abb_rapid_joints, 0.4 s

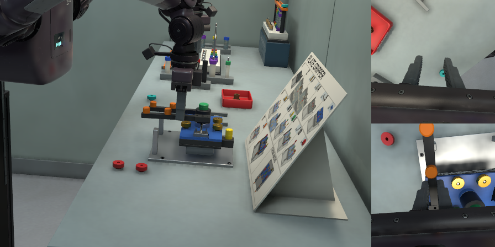R joints 123 28 -119 102 -72 25 -24, 480 -125 117, -1 0 -100, -8 100 0, 13. L joints 145 54 -133 110 -84 28 88, 441 304 182, 0 0 -100, -74 -67 0, 36. Torso joints 677. Base. Camera 653 -1411 525, -12 94 -32, 99 14 6
T_ROB_R: MoveAbsJ [122.5,28.3,-118.8,102.2,-72.4,25.3,-24.2], vmax, fine, tool0;
T_ROB_R: g_MoveTo 13.0;
T_ROB_L: MoveAbsJ [144.9,54.0,-133.4,110.2,-84.3,28.4,88.2], vmax, fine, tool0;
T_ROB_L: g_MoveTo 36.1;
Set_torso [677.1];
Set_base [0.0,0.0,0.0];

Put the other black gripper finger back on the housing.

T_ROB_R: MoveAbsJ [121.4,28.4,-119.1,102.4,-71.4,23.7,-23.8], vmax, fine, tool0;
T_ROB_R: g_MoveTo 0.0;
T_ROB_L: MoveAbsJ [144.8,54.0,-133.4,110.1,-84.2,28.4,88.2], vmax, fine, tool0;
